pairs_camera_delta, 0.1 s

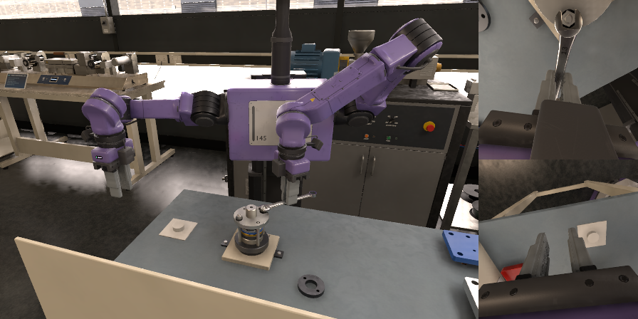R -303 74 787, 2 91 41, 32 -40 86, 30. L 132 100 807, 2 91 42, -39 -38 84, 13. Base. Camera 557, -2 -91 -41

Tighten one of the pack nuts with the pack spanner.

R: position x=+0 y=+0 z=+0 | L: position x=+4 y=+6 z=-14 rotation rx=-0.1 ry=+9.8 rz=+4.9 grip=-13 | base forward=+0 left=+0 turn_left=+0.0
